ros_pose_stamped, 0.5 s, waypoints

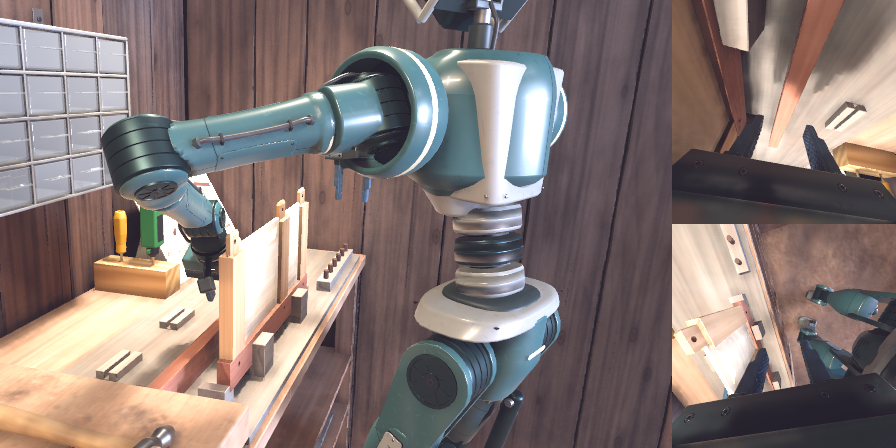R 300 -20 1055, 0 0 -100, -87 -50 0, 45. L 392 229 866, 27 -43 -86, 85 53 0, 56. Base. Camera -452 844 1279, 66 -71 -24, -73 -68 5
right_pose: {position: {x: 0.3001, y: -0.0197, z: 1.0554}, orientation: {x: 0.865, y: -0.501, z: 0.002, w: 0.001}}
right_gripper: {position: 0.0447}
left_pose: {position: {x: 0.3922, y: 0.2289, z: 0.8663}, orientation: {x: 0.468, y: 0.844, z: -0.127, w: 0.229}}
left_gripper: {position: 0.0559}
base: {forward: 0.0000, left: 0.0000, turn_left: 0.000}

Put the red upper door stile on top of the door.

right_pose: {position: {x: 0.3000, y: -0.0198, z: 1.0552}, orientation: {x: 0.865, y: -0.501, z: 0.002, w: 0.001}}
left_pose: {position: {x: 0.3647, y: 0.2750, z: 0.7954}, orientation: {x: 0.487, y: 0.873, z: 0.004, w: 0.000}}
